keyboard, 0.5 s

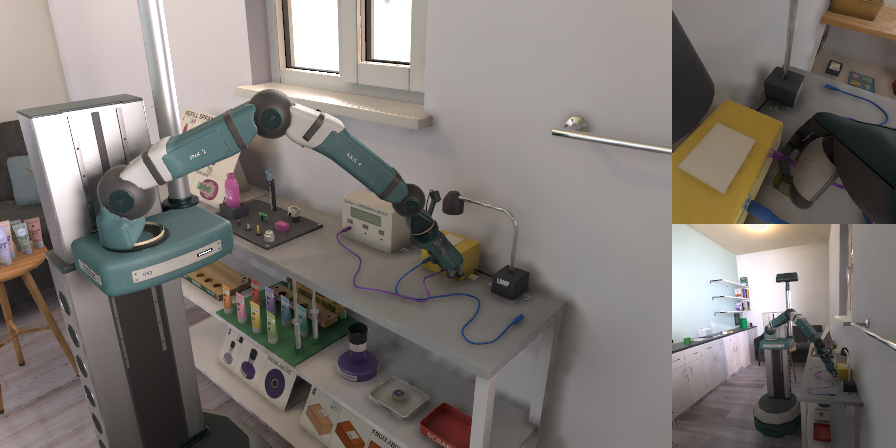R 250 647 1174, 8 82 56, 65 38 -65, 0, tips 15 38 104, 18 56 108, 6 45 63. Base. Camera 674, -1 40 92, 100 3 0

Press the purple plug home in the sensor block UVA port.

> a1 f1 s6 B 0 0 0.1
